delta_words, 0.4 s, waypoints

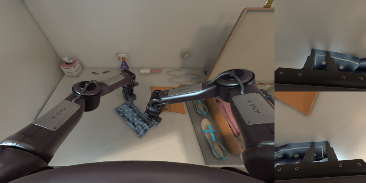R 97 712 278, 0 100 0, 70 0 -71, 30. L -61 712 453, 0 100 0, 71 0 -71, 29. Base. Head 0 52. Camera 725, 0 79 62, 100 0 0

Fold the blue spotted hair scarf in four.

R left 2 down 3 away 1 tipaway 0 L right 1 down 2 near 1 tipaway 0 B500500500 E500500
